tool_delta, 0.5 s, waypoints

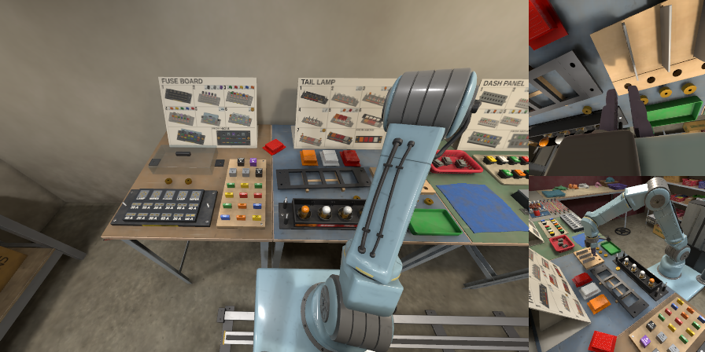R 466 488 468, -1 100 -1, 99 1 -14, 15. Base. Camera 576, 0 76 66, 100 0 0

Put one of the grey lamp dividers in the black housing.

R515525502500500486500 B500500500
